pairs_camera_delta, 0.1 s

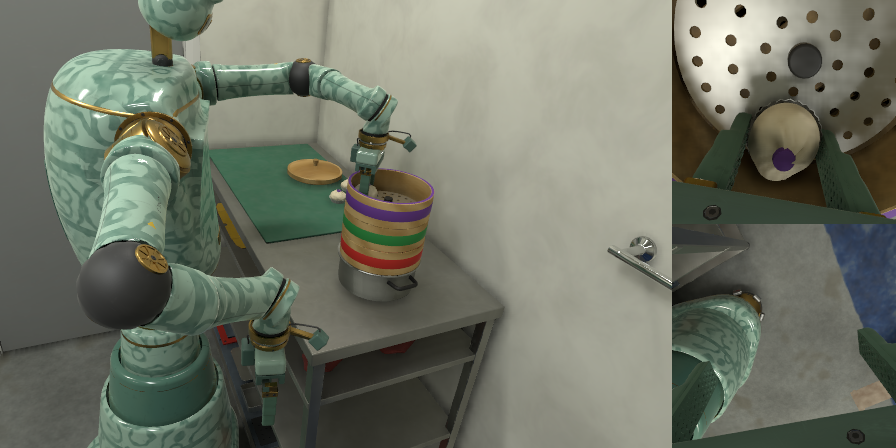R -125 298 873, -11 88 47, 19 48 -86, 110. L 72 -74 1172, -9 87 48, -26 44 -86, 50. Base. Camera 1579, 10 -88 -47

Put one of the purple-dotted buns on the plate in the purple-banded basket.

R: position x=+0 y=+0 z=+0 | L: position x=-1 y=+1 z=+1 rotation rx=-0.1 ry=+0.1 rz=-0.1 grip=-1
